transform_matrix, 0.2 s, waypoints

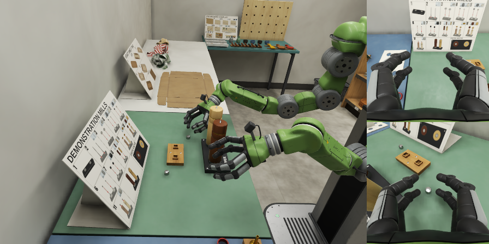R 699 -142 864, 65 54 -53, 64 -77 0, 34, tips 18 -25 147, 18 25 147, -18 25 146, -18 -25 146. L 660 275 1016, 90 -8 -44, -9 -100 0, 71, tips 18 44 147, 18 -43 147, -18 -43 147, -18 43 147. Base. Camera 787 821 1480, -4 -85 -52, -100 2 5
right matrix: 0.406 0.639 0.654 0.699 0.339 -0.769 0.541 -0.142 0.849 0.002 -0.529 0.864; gripper: 0.034; thumb: 0.018 -0.025 0.147; index: 0.018 0.025 0.147; middle: -0.018 0.025 0.146; ring: -0.018 -0.025 0.146
left matrix: 0.436 -0.088 0.896 0.660 -0.036 -0.996 -0.080 0.275 0.899 0.003 -0.438 1.016; gripper: 0.071; thumb: 0.018 0.044 0.147; index: 0.018 -0.043 0.147; middle: -0.018 -0.043 0.147; ring: -0.018 0.043 0.147
base: 0.000 0.000 0.000

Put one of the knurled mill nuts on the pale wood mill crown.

right matrix: 0.409 0.635 0.656 0.699 0.336 -0.773 0.538 -0.141 0.848 0.000 -0.530 0.864; middle: -0.018 0.025 0.147
left matrix: 0.436 -0.088 0.895 0.660 -0.036 -0.996 -0.080 0.275 0.899 0.003 -0.438 1.015; index: 0.018 -0.044 0.147
